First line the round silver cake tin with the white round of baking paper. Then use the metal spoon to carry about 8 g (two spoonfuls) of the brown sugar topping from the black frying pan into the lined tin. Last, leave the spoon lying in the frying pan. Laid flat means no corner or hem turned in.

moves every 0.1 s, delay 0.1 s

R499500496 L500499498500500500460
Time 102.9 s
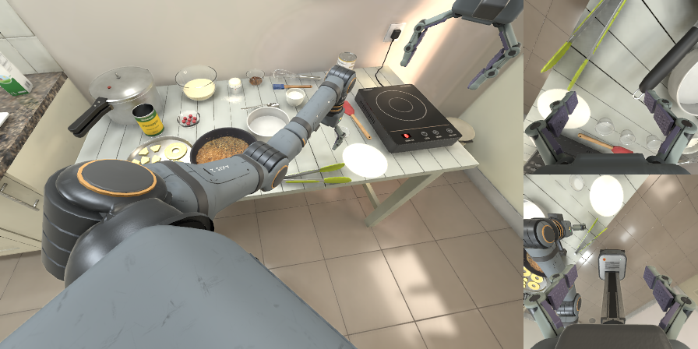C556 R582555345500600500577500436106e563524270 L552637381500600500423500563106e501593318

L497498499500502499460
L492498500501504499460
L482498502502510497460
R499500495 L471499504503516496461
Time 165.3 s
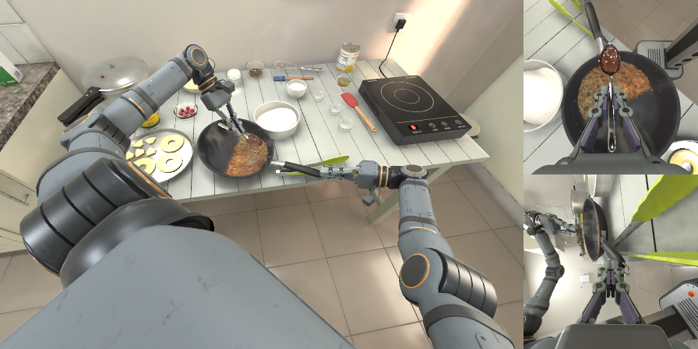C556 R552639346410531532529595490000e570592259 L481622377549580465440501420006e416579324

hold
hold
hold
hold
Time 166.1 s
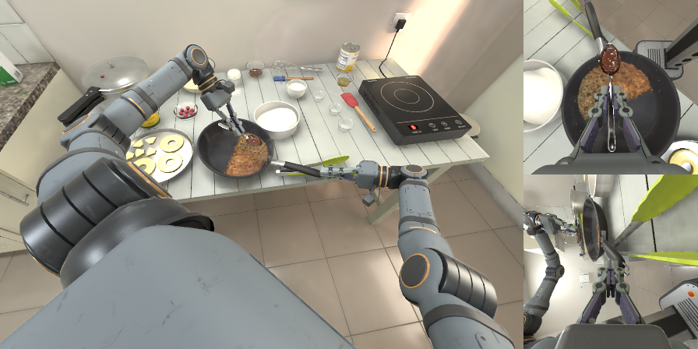C556 R552639346410531532529595490000e570592259 L481622377549580465440501420006e416579324

hold
hold
hold
hold
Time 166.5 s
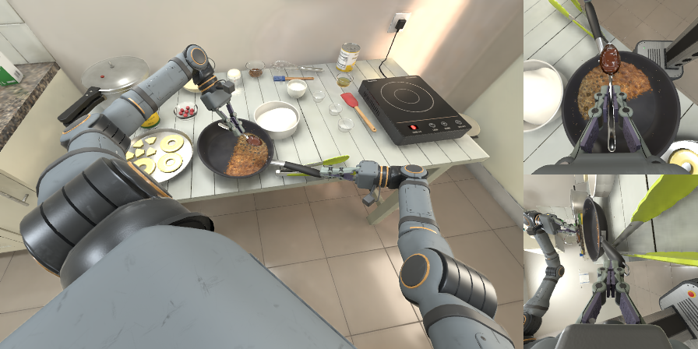C556 R552639346410531532529595490000e570592259 L481622377549580465440501420006e416579324

hold
hold
hold
hold
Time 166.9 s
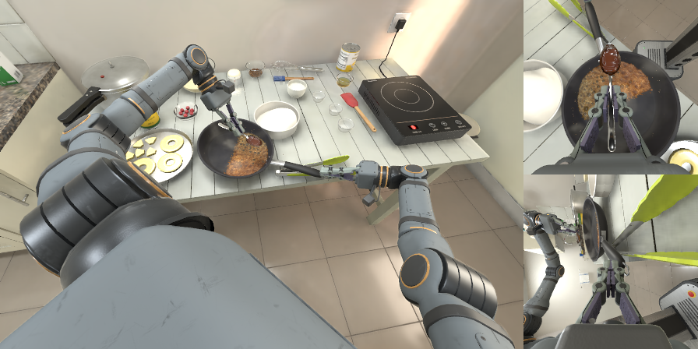C556 R552639346410531532529595490000e570592259 L481622377549580465440501420006e416579324

hold
hold
hold
hold
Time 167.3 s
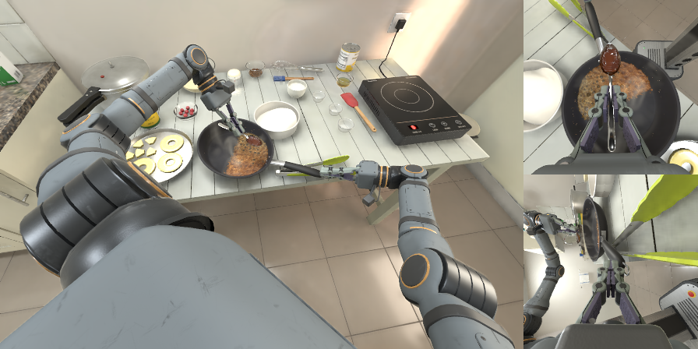C556 R552639346410531532529595490000e570592259 L481622377549580465440501420006e416579324

hold
hold
hold
hold
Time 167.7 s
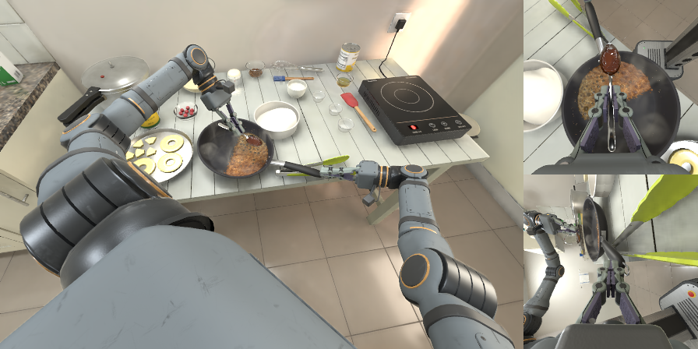C556 R552639346410531532529595490000e570592259 L481622377549580465440501420006e416579324

hold
hold
hold
hold
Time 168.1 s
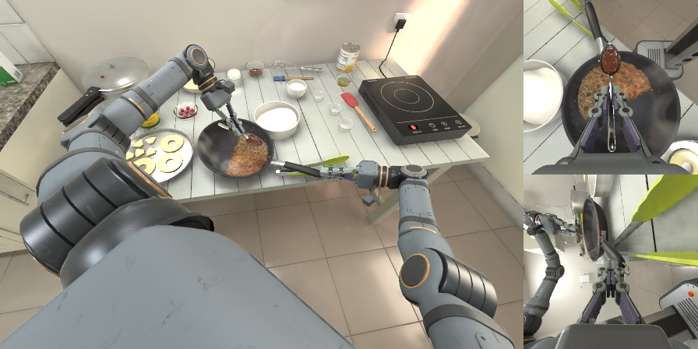C556 R552639346410531532529595490000e570592259 L481622377549580465440501420006e416579324

hold
hold
hold
hold
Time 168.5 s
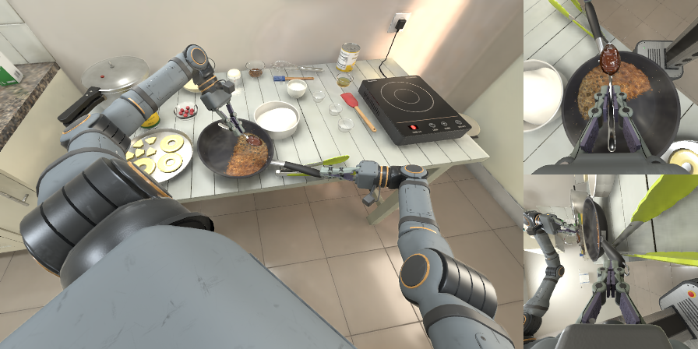C556 R552639346410531532529595490000e570592259 L481622377549580465440501420006e416579324

hold
hold
hold
hold
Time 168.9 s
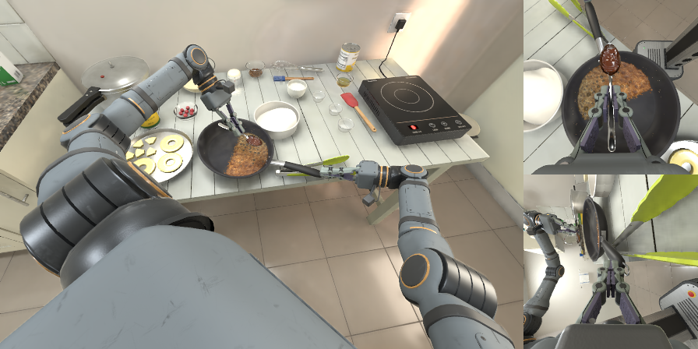C556 R552639346410531532529595490000e570592259 L481622377549580465440501420006e416579324

hold
hold
hold
hold
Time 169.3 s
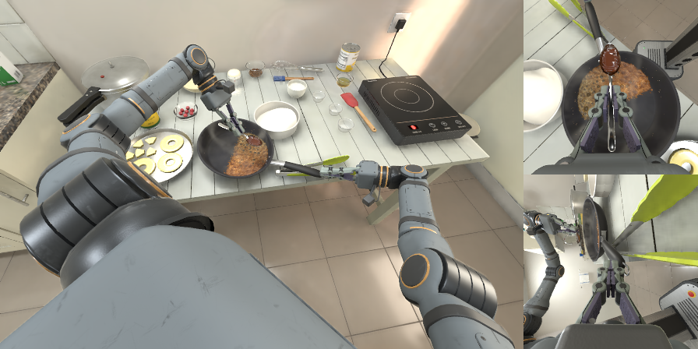C556 R552639346410531532529595490000e570592259 L481622377549580465440501420006e416579324

hold
hold
L500498500
L501498502500499500500
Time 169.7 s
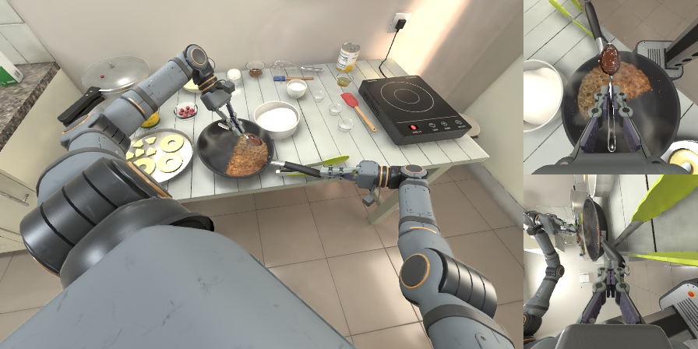C556 R552639346410531532529595490000e570592259 L481622377549580465440501420006e416579324

L502499506500498500500
L503499509500497500500
L504499514500495500500
L505499519500494500500
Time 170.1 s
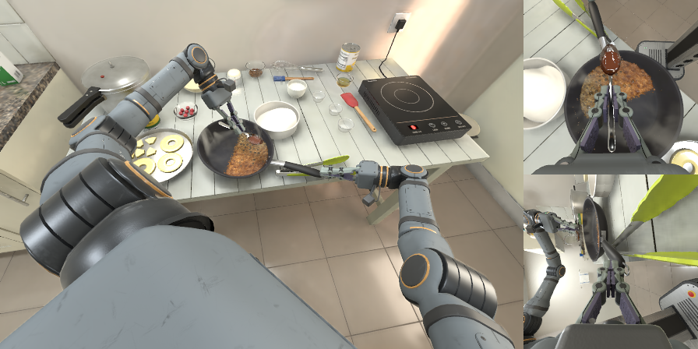C556 R552639346410531532529595490000e570592259 L481622380549580466442501419006e419581325

L506499524501492500500
L508500529501491500500
L509500532501490500500
L511500535500489500500
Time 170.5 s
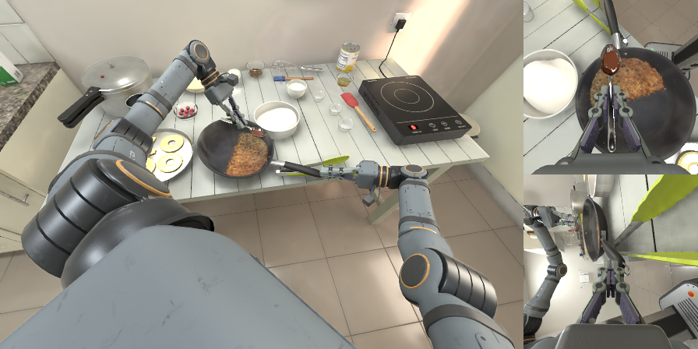C556 R552639346410531532529595490000e570592259 L483623387552580470449501414006e425585327

L511499537500488500500
L512499538501488500500
L512499538501488500500
L512500538501488501500
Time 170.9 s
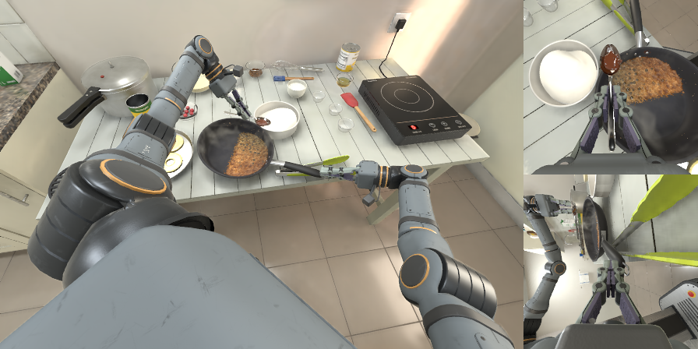C556 R552639346410531532529595490000e570592259 L487623399555580476459501409006e437587332

L512500537501488501500
L512501535502489503500
L511503530503490505500
L510506525503492508500
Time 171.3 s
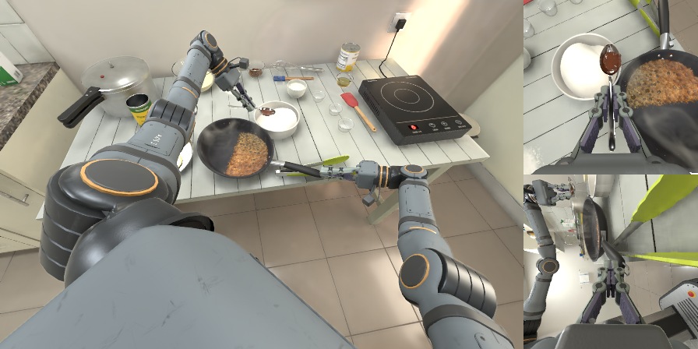C556 R552639346410531532529595490000e569592258 L490623411557580483471501404006e449582338

L509509519504493512500
L508512513505495516500
L508515507505497520500
L508516502506498523500
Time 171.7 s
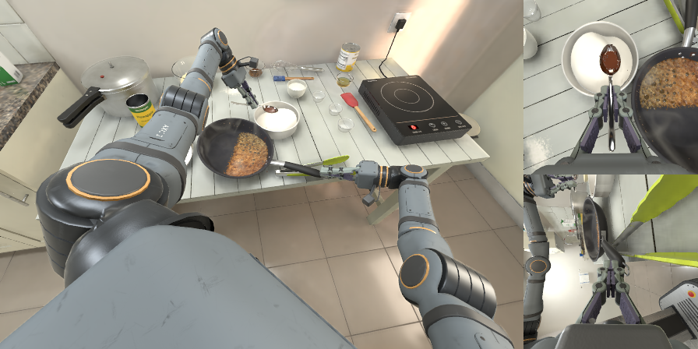C556 R552639346410531532529595490000e569592258 L493627417548587490477501403006e458575342

L509511498506499524500
L509505497506500525500
L510498496506500525500
L510494496505500526500
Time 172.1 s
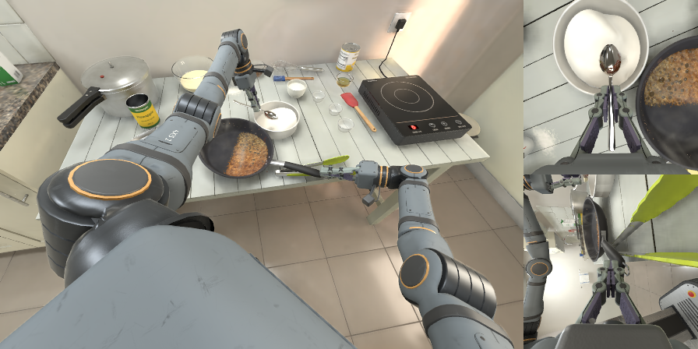C556 R552639346410531532529595490000e569592258 L496631418524597496478501403006e464579340

L512491495506500526500
L512491495505500526500
L511492495505500523500
L510493495504500520500
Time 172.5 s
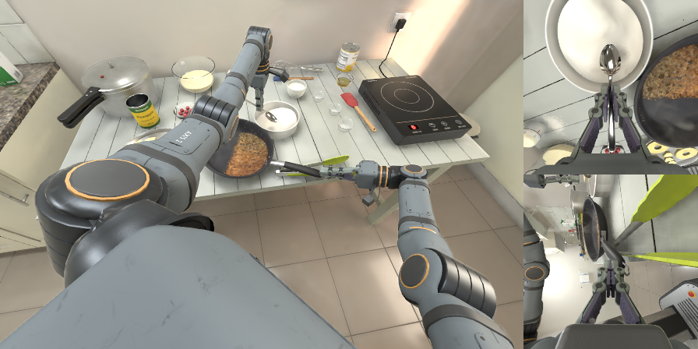C556 R552639346410531532529595490000e569592258 L499629417497600501478501403006e474579339

L507495496503500514500
hold
hold
hold
